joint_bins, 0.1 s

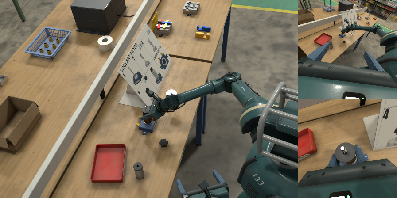R joints 32 70 -41 98 -143 50 50, 561 -463 86, 72 -19 -67, -25 -97 1, 41. L joints 68 39 -13 134 -78 85 15, 318 82 435, 28 -85 -44, -96 -29 -3, 110. Torso joints 424. Base. Camera 355 577 1390, 11 -66 -75, -99 -6 -9

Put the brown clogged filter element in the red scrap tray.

129 129 128 129 129 129 127 78 128 128 128 128 128 128 128 255 128 128 128 128
